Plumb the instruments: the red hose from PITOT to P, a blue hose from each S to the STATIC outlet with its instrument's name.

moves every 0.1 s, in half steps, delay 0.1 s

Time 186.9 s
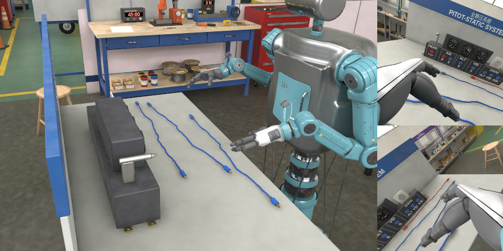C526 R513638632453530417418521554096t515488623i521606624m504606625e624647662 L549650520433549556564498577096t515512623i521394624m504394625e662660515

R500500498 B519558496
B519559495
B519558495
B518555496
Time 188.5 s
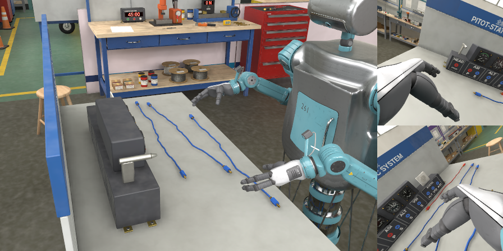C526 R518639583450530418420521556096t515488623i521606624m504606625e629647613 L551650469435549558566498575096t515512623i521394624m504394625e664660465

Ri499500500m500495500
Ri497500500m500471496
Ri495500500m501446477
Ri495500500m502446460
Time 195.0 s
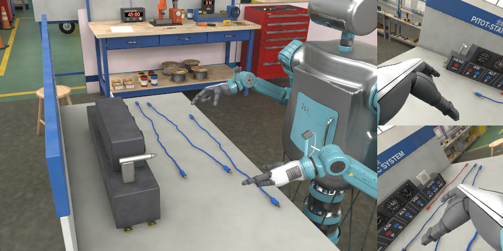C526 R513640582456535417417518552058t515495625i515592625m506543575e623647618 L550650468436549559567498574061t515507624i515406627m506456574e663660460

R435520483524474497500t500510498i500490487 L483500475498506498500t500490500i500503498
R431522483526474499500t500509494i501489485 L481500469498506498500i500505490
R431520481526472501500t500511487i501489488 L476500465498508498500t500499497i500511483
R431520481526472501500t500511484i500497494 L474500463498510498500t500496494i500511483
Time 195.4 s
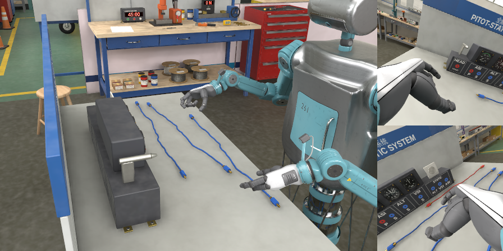C526 R500645578473550418408511537037t516508619i516577609m506543575e602643629 L546650462439551561570498571045t515496624i516417618m506456574e658659449

R431520481526474503500t500510487i500497498 L472500461498510498500t501490487i501509490
R433520481526474505500t499500500i500497499 L474500461498508500500t500489484i500503497
R433522479526472505500t500501504i501494499m500500498 L474498461496508500500t500490487i500503500
R433522481524472507500t501503498i500499500m500500499 L474498461496508498500t499500500i500503499
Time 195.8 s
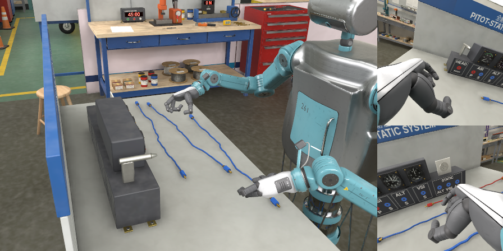C526 R486650574488565425402503518029t515514611i517573607m506543574e581635633 L541650454444552564575499566029t516485609i516425608m506456574e652657437

R433520481524474509500t501503495i500501501m500501500 L472500461498510498500t500499503i501505499m500500498
R433520479524474509500m500500501 L472500461498510498500t500497498i500501500m500501500
R433522479524474509500t500501498 L474500461498508498500t501497495i500499500m500500501
R433522479523474511500 L474500461498508500500t500499495m500500501
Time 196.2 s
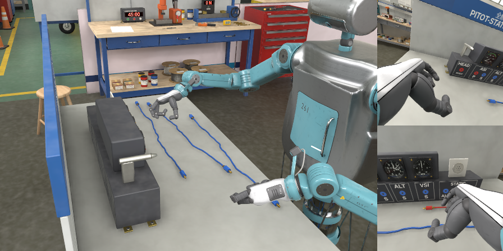C526 R472655571498577437400496498026t516518607i517574608m506544574e564630628 L535650446450554567579499561025t516482608i517427607m506457574e646653427

R437522477521472513500 L474500461496510500500t500499498
R441524477521474513500 L474498461496510498500
R451532478521476513500 L474498463498508498500
R465540478519478513500 L479500469498506500500
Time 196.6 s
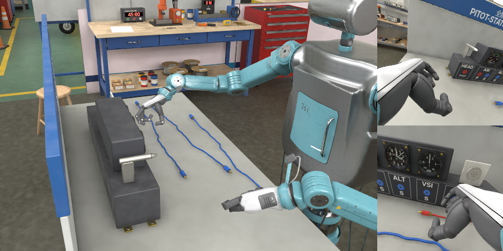C526 R460660567502585447403490480024t516519606i517574608m506544574e553630619 L530650438454556569583499556025t516481606i517426607m506456574e642649421

R481546479515482513500 L483500475498506500500
R493548480513484511500 L487500479
R497540484508488508500 L489500484498502500500
R498526490504492506500 L494500492498502500500
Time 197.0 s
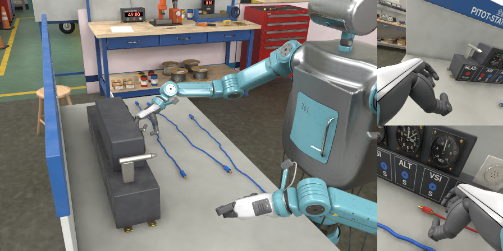C526 R457671562501590457408484465024t516519606i517574608m506544574e547632610 L526650433457557570585500552024t516481606i517426607m506456574e638645417

R500514496 L498500496
hold
hold
hold
R498500498t501505500i501494500
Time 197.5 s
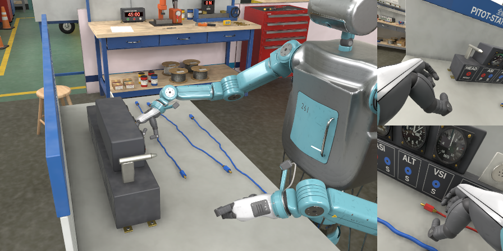C526 R457673562500591458408483463024t516519606i517574608m506544574e547632609 L526650432457557570585500552024t516481606i517426607m506456574e637645416

R494500496t501510500i501489500
R492502492t501511500i501489500
R492504490i500495500
R492504490t500501500
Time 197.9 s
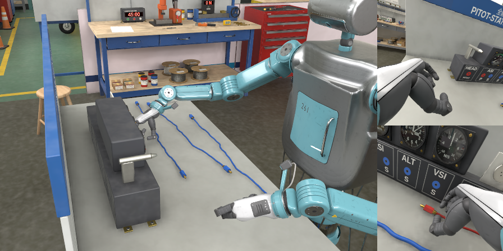C526 R455673561500591458408483463010t517528606i518564608m506543574e546632608 L526650432457557570585500552024t516481606i517426607m506456574e637645416

R492502490t500497499i501497498m500500499
R492502490t500497500i500498500m500501500
R492504492t500502500m500500501
R494510494m500500501
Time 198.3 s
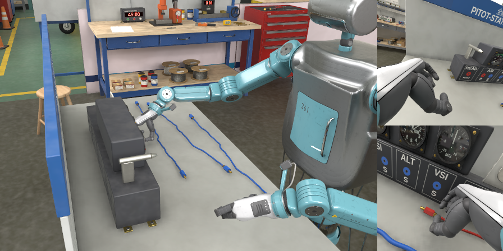C526 R453674559500591458408483463010t517528606i518562608m506544574e544632604 L526650432457557570585500552024t516481606i517426607m506456574e637645416

R498516496t500504500
R500518496t500502499i500497499m500500499
R502520496t500504498i501494497m500500497
R502518496t501506497i502492496
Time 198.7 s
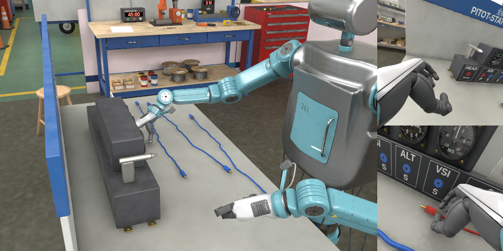C526 R453677558500591458408483463006t517532606i518561608m506543574e544632603 L526650432457557570585500552024t516481606i517426607m506456574e637645416

R500514498t500500501i500502501m500500501
R500508500
hold
hold
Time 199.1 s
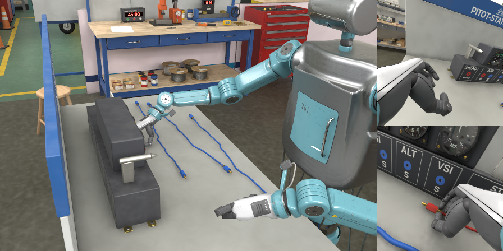C526 R453679557500591458408483463003t518534606i518561608m506543574e544633601 L526650432457557570585500552024t516481606i517426607m506456574e637645416

Rt500501501i500497500
Rt500503501i500495500
Ri500495500
R500504500t500503500i501495500 L498500500
Rt499498500i500499499
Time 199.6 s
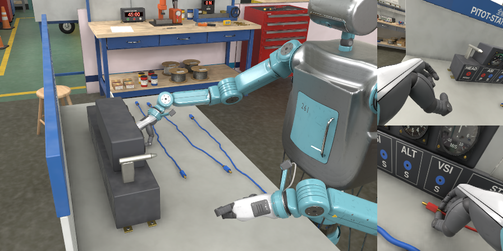C526 R453679558500591458408483463000t518536606i518558608m506543574e544633601 L526650432457557570585500552024t516481606i517426607m506456574e637645416

Rt500501499i501497498m500500499
Rt500505497i501493496m500500497
Rt500507497i501492496
Rm500500497
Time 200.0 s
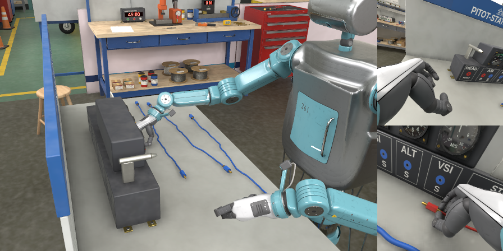C526 R453679557500591458408483463000t518536605i519556607m506543572e544633601 L526650432457557570585500552024t516481606i517426607m506456574e637645417

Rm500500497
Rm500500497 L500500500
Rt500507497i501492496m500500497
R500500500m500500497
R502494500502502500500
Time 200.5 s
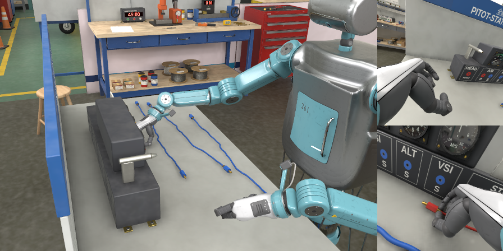C526 R453679557500591458408483463000t518537606i519555608m507544568e544633601 L526650432457557570585500552024t516481606i517426607m506456574e637645417

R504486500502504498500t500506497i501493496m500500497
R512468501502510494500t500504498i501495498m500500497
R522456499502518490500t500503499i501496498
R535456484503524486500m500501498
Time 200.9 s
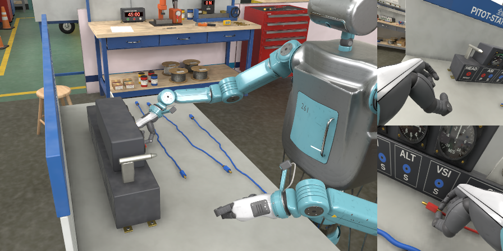C526 R455675558501591459406487468000t518536606i519555608m507544565e545633604 L526650432457557570585500552024t516481606i517426607m506456574e637645416

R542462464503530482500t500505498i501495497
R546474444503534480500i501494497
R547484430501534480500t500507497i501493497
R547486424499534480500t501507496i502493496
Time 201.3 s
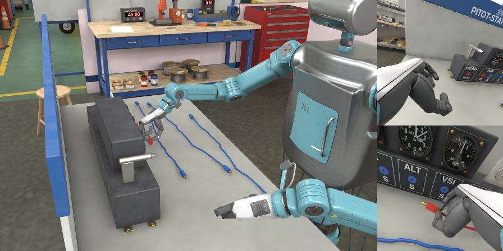C526 R464668549504592461401500490000t518536606i519555608m507545563e548634609 L526650432457557570585500552024t516481606i517426607m506456574e637645416

R547486422499534480500t501508496i502492496
R547486422499532480500
R549488422497532478500
R547486424495534480500i500493496
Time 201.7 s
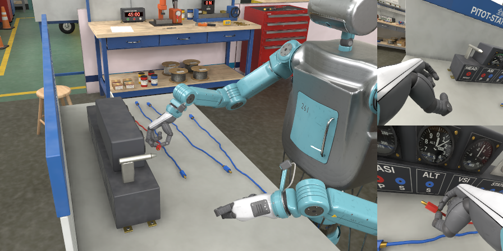C526 R476665530508591458403516517000t518536606i520555608m507545563e547639595 L526650432457557570585500552024t516481606i517426607m506456574e637645416

R549488424495534480500t501507497m500501499
R549488424495532480500t500504498i499496498
R547488424493532480500m500500501
R545490424491532482500e501504428
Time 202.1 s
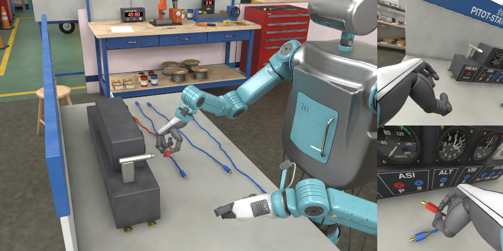C526 R486662514510587452413531539000t517536607i519555608m507545563e547642579 L526650432457557570585500552024t516481606i517426607m506456574e637645417

R543492426491532482500e497496436
R533498430489532482500e490486448
R521504435489532482500e486480459
R511510437487532485500e484478463
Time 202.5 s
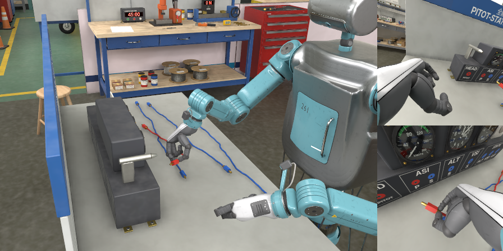C526 R493662498508582444429544555000t517536607i519555608m507545564e545639568 L526650432457557570585500552024t516481606i517426607m506456574e637645416

R503514442485534485500e486476465
R501516442485534487500e489476466
R501514442485532487500t501505498e493478466
R502514444483532489500e502488460
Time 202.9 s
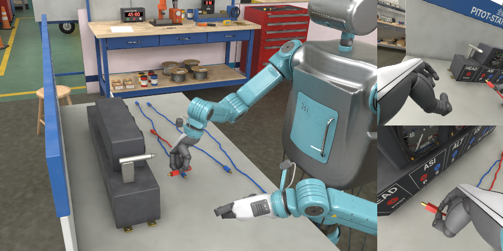C526 R494664485501576434449557565000t517536607i519555608m507545564e542634560 L526650432457557570585500552024t516481606i517426607m506456574e637645416

R502514444483534489500e512496455
R502516444484532491500e516496453
R500514446486528493500e510488460
R492510458488520495500e497480470
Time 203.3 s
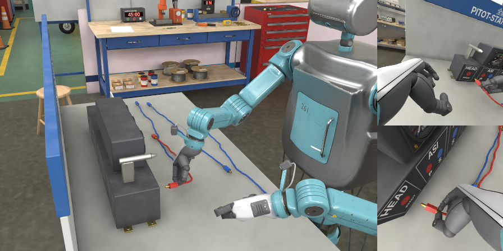C526 R493667473490568427469568567000t517536607i519555608m507545564e545632550 L526650432457557570585500552024t516481606i517426607m506456574e637645416

R483506471492514496500i501495497e489474478
R481502483e487476487
R486500491e490480492
R492500496500500500500i501496498
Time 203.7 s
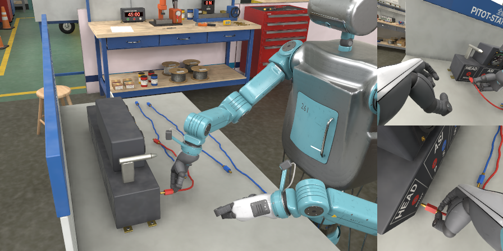C526 R490668468487565425474571566000t517536607i519555608m507545564e543628547 L526650432457557570585500552024t516481606i517426607m506456574e637645416

hold
hold
hold
R496496502
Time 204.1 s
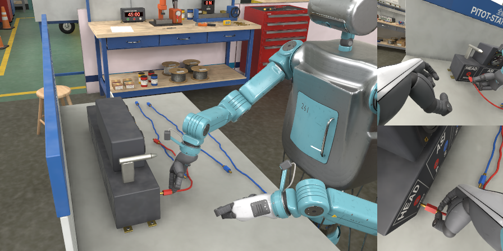C526 R489668468487565425474571566000t517536607i519555608m507545564e542627547 L526650432457557570585500552024t516481606i517426607m506456574e637645416

R494494502e490492504
R492492504e486488507
R490492504e488486505
R488494501
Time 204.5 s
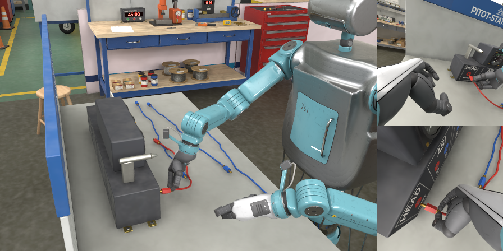C526 R488667469487565425475571566000t517536607i519555608m507545564e541626548 L526650432457557570585500552024t516481606i517426607m506456574e637645416

R490498498
R492500496
R492498496
Ri501495497
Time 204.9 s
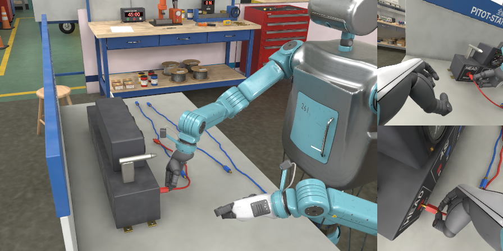C526 R486666469487565425475571566000t516536607i519555608m507545564e540624547 L526650432457557570585500552024t516481606i517426607m506456574e637645416

Rt502506497i501494497
Rm500500499
Rt502508496i501493496
Rt502509495i501492495
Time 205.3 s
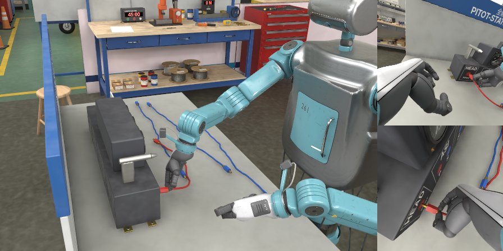C526 R486666468487565425475571566000t516536607i519555608m507545564e540623546 L526650433457557570585500552024t516481606i517426607m506456574e637645416

R498500500i502491495
R502500502
R508500504
R512498503t503508496i500493496
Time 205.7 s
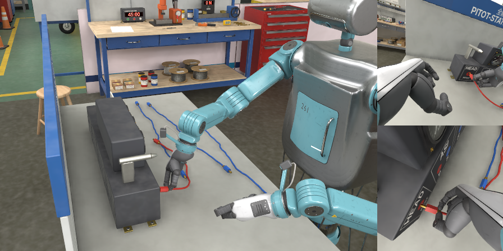C526 R487666469487565425474571566000t516536607i521554608m507545563e540624547 L526650432457557570585500552024t516481606i517426607m506456574e637645416

R512500505t502505497i498495497
R510500504t502505498i498496498
Rm500500501
Ri501496498
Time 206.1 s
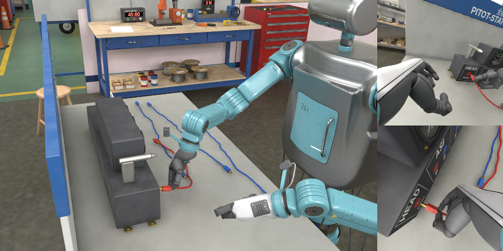C526 R489666469487565425474571566000t516536607i519554608m507545563e540626549 L526650432457557570585500552024t516481606i517426607m506456574e637645416

R500500500
hold
hold
R496502498
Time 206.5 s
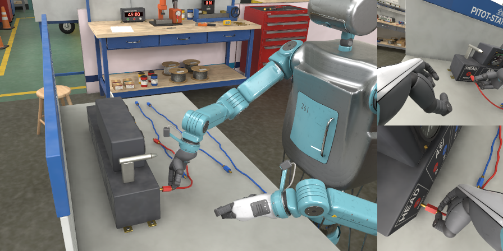C526 R489666469487565425474571566000t516536607i519554608m507545564e540626549 L526650432457557570585500552024t516481606i517426607m506456574e637645416

R492502494
R490502492
R488502495
R490502496
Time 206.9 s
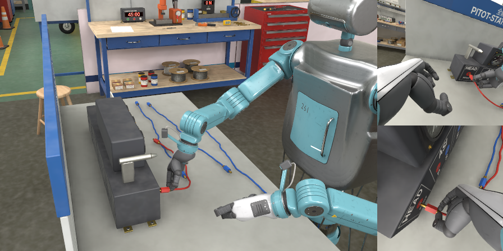C526 R487667468487565425474571566000t516536607i519554608m507545564e540624547 L526650432457557570585500552024t516481606i517426607m506456574e637645416

R492500496e494486496
hold
Rt502506497i501494497
Rt503507496m500500499
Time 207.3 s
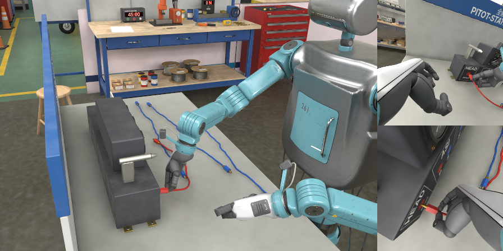C526 R486667468487565425475571566000t516536607i519555608m507545564e540622546 L526650432457557570585500552024t516481606i517426607m506456574e637645417

Rt503508496i501493496
Rt503509495i502492495
R498498500i502491495
R502498502
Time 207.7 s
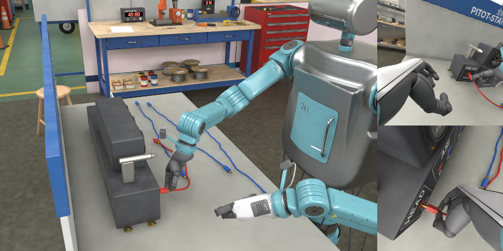C526 R486667468487565425475571566000t516536607i521555609m507545563e540623547 L526650432457557570585500552024t516481606i517426607m506456574e637645416

R506498504
R510500506
R512500505t502507497i498494497
R510500504t502505498i498496498
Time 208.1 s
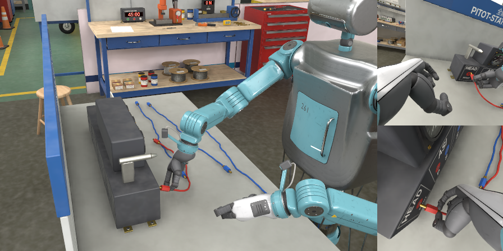C526 R488666469487565425474571566000t516536607i521554608m507545563e540624548 L526650432457557570585500552024t516481606i517426607m506456574e637645416

hold
R502500500m500500501
hold
hold
R496500498
